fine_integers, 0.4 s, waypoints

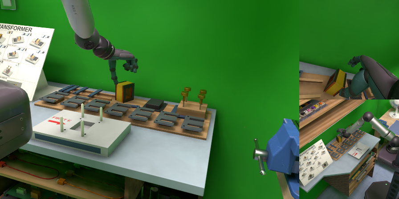R 744 39 116, 33 -13 -93, 87 -35 36, 81, tips 15 -1 124, 24 95 125, 6 95 125, -10 40 66, -21 39 60. Base. Camera -103 -341 361, 89 29 -34, 33 -94 6
74411,3863,11595,23364,15824,2941,8095,1512,-78,12422,2359,9517,12542,600,9517,12534,-1007,4048,6641,-2134,3927,5963,0,0,0

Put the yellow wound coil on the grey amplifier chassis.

75579,4079,6083,23300,15932,2937,8368,1512,-278,12422,2359,9617,12542,600,9533,12534,-1016,4082,6639,-2111,3876,5955,-19,-20,0
